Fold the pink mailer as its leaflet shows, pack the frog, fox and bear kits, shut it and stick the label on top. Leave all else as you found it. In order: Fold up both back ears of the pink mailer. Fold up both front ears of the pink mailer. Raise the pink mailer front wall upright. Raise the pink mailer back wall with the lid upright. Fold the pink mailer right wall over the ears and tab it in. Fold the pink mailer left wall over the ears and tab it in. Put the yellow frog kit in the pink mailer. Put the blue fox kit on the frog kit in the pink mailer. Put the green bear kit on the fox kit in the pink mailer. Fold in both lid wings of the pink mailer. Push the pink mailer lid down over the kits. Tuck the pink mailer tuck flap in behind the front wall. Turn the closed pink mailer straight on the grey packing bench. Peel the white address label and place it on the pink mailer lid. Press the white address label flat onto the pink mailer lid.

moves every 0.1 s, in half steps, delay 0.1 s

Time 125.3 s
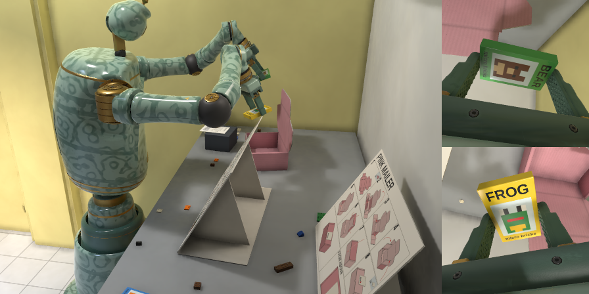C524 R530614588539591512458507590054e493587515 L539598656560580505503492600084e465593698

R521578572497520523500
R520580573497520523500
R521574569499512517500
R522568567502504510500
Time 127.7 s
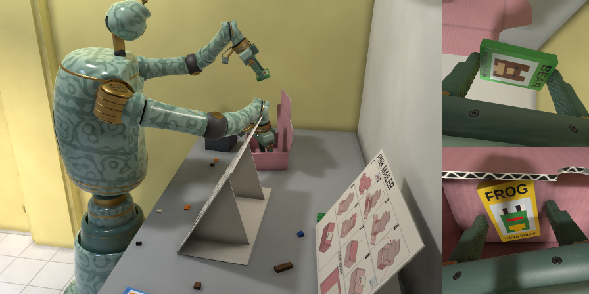C524 R543672618519598506470500595073e490614557 L539597656560580505503492600084e465593698

hold
hold
R496456499
R491416498
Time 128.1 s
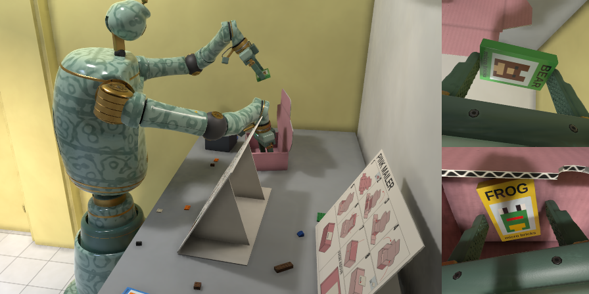C524 R543671618519598506470500595073e490614557 L539597656560580505503492600084e465593698

R490398497
R488400490500498500500
R482402475496490499500
R475402458492482501500
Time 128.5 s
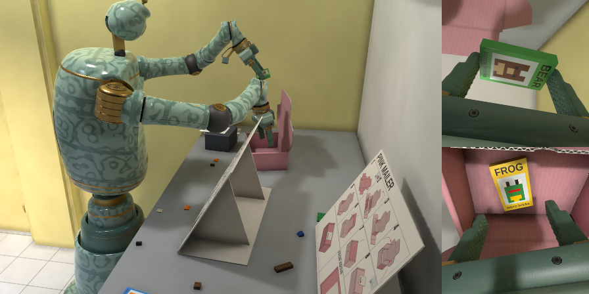C524 R540650617520598506468500595073e493606552 L539597656560580505503492600084e465593698

R471402450489478501500
R471404447489476501500
R469404443489476501500
R470408442489478501500
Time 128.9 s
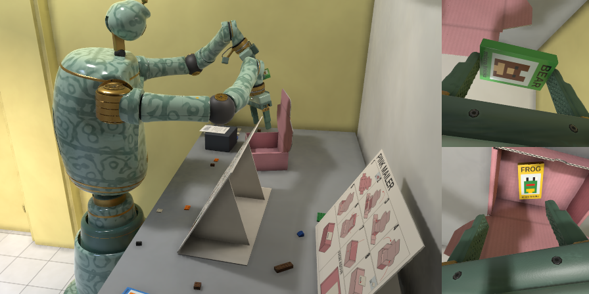C524 R534630607520598503453507588073e496595542 L539597656560580505503492600084e465593698

R470410436489478501500
R468416432489476501500
R466422422492478501500
R466430415494484501500
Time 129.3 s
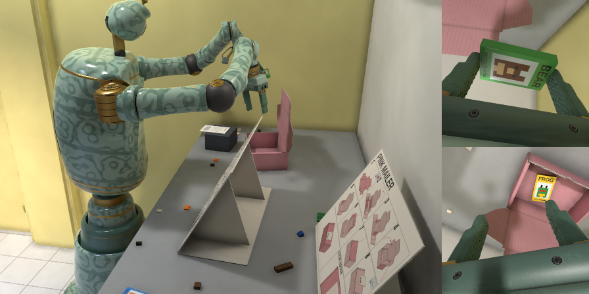C524 R528612593520598499439513578073e496581530 L539597656560580505503492600084e465593698

R466440410506498499500
R467452408520512498500
R468462404525518498500e456508386
R469470399524518499500e446518386
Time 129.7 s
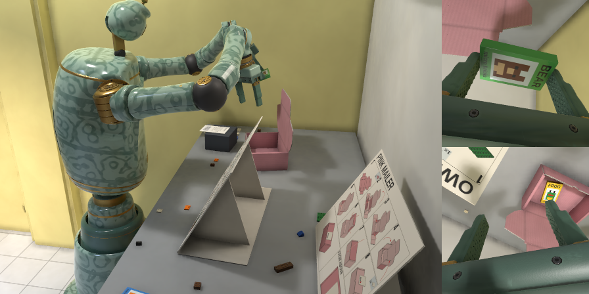C524 R521600574522597507440508580073e490574510 L539597656560580505503492600084e465593698

R467480398524518499500e438526392
R467488398524518499500e426528395
R466494397524518499500
R463500397524518499500
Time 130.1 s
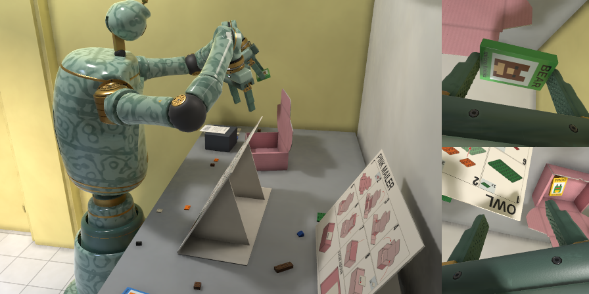C524 R514596553526594522451493587073e477579487 L539597656560580505503492600084e465593698

R460508397520520501500
R459516399515520504500
R455522401507522511500
R451528402500524518500
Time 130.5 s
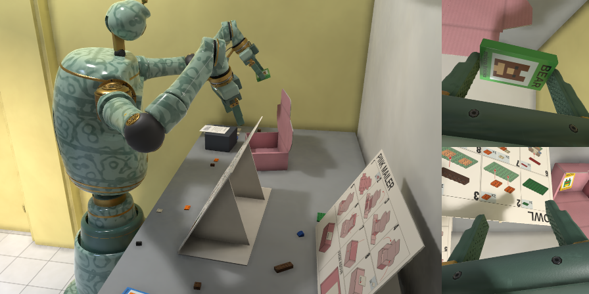C524 R506599531529591531464481591073e454585468 L539597656560580505503492600084e465593698

R447536404497526523500
R445544406495526522500
R446548409496524520500
R443550412496524520500
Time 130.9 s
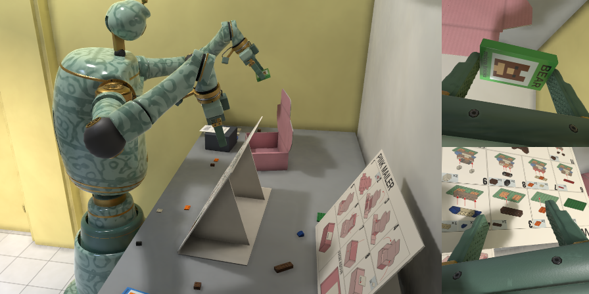C524 R495607511520595525485478596073e433585461 L539597656560580505503492600084e465593698

R443548415495524522500e419498495
R443548415495524522500e425498500
R445550413496524520500e429496504
R445548413496524520500e435494506
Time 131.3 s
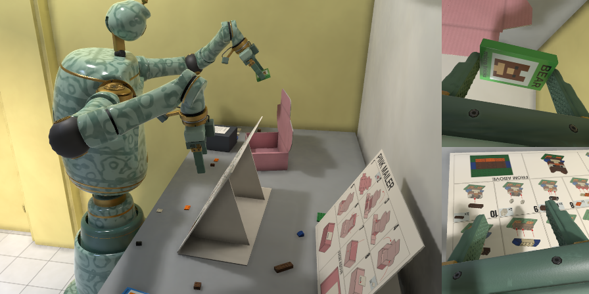C524 R483618493510597521506479598073e414584459 L539597656560580505503492600084e465593698

R443548415496524520500e448490509
R442548416495524522500e454494509
R443548415495524522500e462496508
R443548415496524520500e471496507
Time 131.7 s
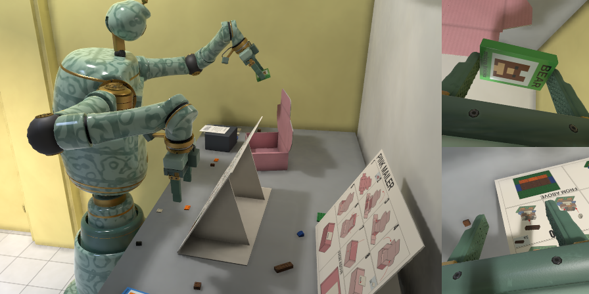C524 R471629474498598518526483595073e401583461 L539597656560580505503492600084e465593698

R445550416496524520500e476496507
R447550417493522518510e483502504
R451552415489514504500e474518507
R455552416485504490500e456536513
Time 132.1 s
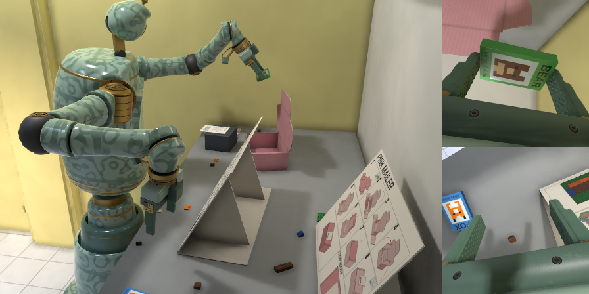C524 R460640456488598516543490590083e396582462 L539597656560580505503492600084e465593698

R458554416481496482500e442554520
R462556417479492475500e443570525
R463558415478492474500e447574529
R466554422479492475500e455576533
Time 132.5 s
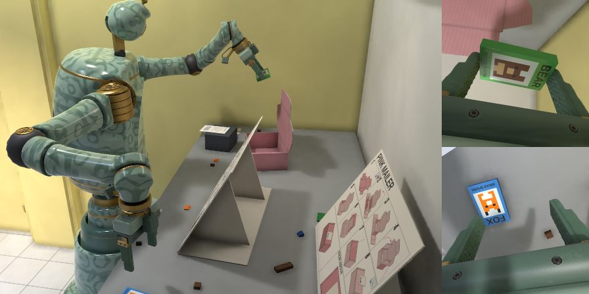C524 R450653438502600504540496591083e385593466 L538597656560580505503492600084e465593698

R480532452486494483500e474550522
R494510482e494522508
hold
hold
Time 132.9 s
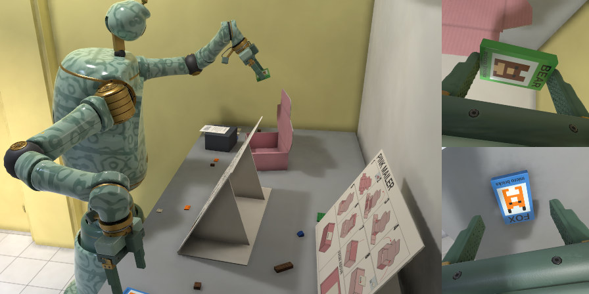C524 R447659430511599496537499593083e379603471 L539597656560580505503492600084e465593698

R500500500
hold
R504510498500500500497
R509532492
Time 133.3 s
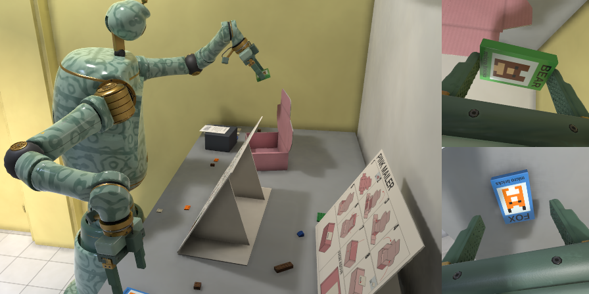C524 R447659430511599496537500593081e379604471 L538597656560580505503492600084e465593698

R512548489500502500497
R512550489e516530500
R509546492498502499497
R505542497
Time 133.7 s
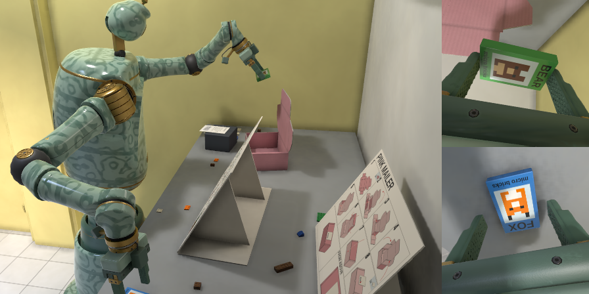C524 R449669428511599496538500592074e383608470 L538597656560580505503492600084e465593698

R503530500498500499497
R500514500
R500504500500500500497
hold
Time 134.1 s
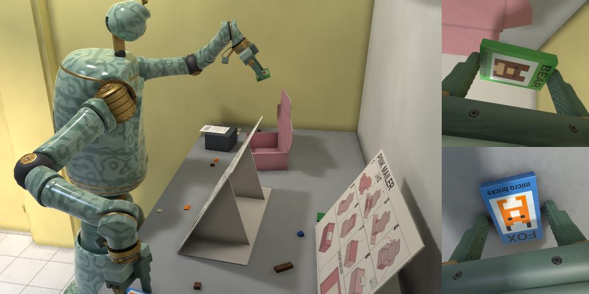C524 R450674427512599495538500592068e384611470 L538597656560580505503492600084e465593698

R498500499500500500497
hold
R500498500500500500497
hold
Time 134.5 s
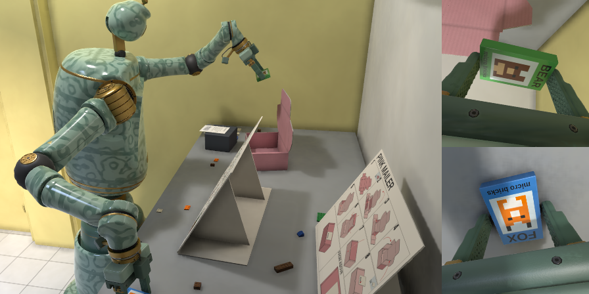C524 R450674427512599495538500592062e384611470 L538597656560580505503492600084e465593698

R500500500500500500497
hold
R500498500500500500497
hold
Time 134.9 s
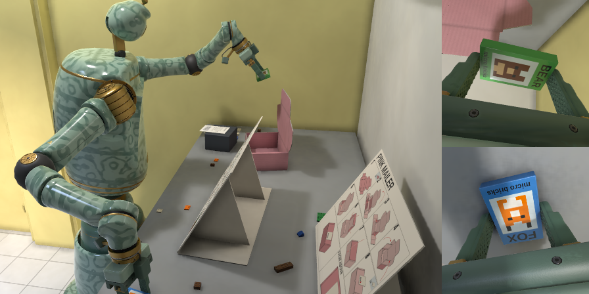C524 R450674427511599495538500592056e384611470 L538597656560580505503492600084e465593698

R500500500500500500497
hold
R500500500500500500497
hold
hold
R497500500500500500497
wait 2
R500500500
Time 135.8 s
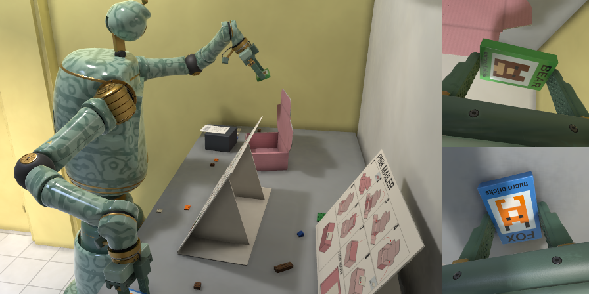C524 R450674427511599495538500592054e384611470 L538597656560580505503492600084e465593698

hold
hold
R502502501
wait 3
R502468501e496488499
R504434508e494472495
R509418533510504500500e493458489
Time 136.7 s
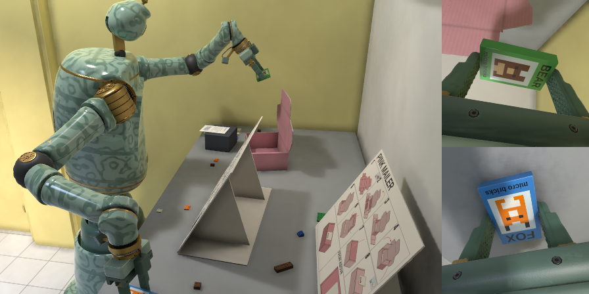C524 R450670428512599496538500592054e384610470 L539597656560580505503492600084e465593698

R516418560520510501500e499448489 Le502500501
R523420576524512502500e502444488
R525422583527512502500e506448489
R527426587527510502500
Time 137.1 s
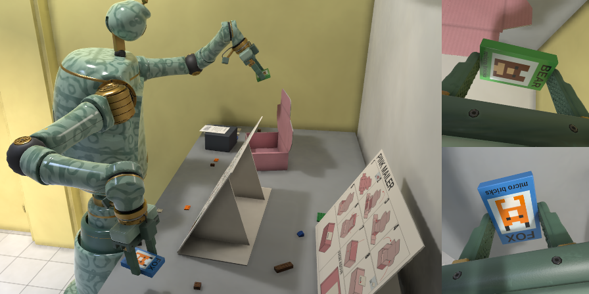C524 R454652440511599508545488589054e383599468 L539597656560580505503492600084e465593699

R531432591527508502500
R537438590520496498500e515466491
R540442590512482495500e520482491
R544448591505474494500e529488487
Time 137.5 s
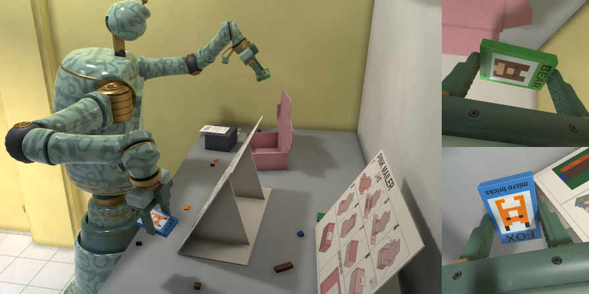C524 R461638459511597523545475586054e385590466 L539597656560580505503492600084e465593698

R549454592502470491500e538490485
R552458594500466490500e545492483
R550462593500466490500e558492483
R550462593500468490500e564496483
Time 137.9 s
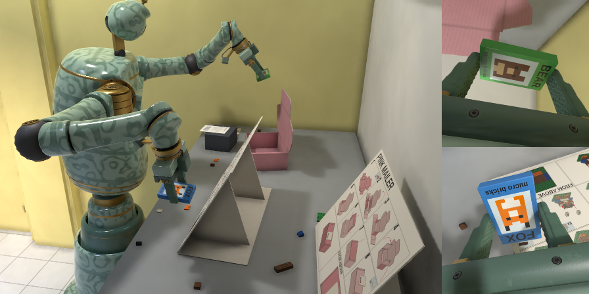C524 R472628479511596525523473593054e393587463 L538597656560580505503492600084e465593698

R552460594500468490500e574498483
R550458593502466491500e587494486
R550460593501466493500e593498488
R550464593500468490500e599500496
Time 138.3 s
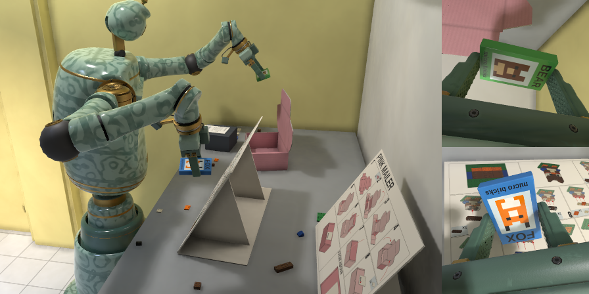C524 R482620498511595528497472596054e409586460 L538597656560580505503492600084e465593698

R548466596500468490500
R545470599500466490500
R541476601499468492500
R537484603496474492500
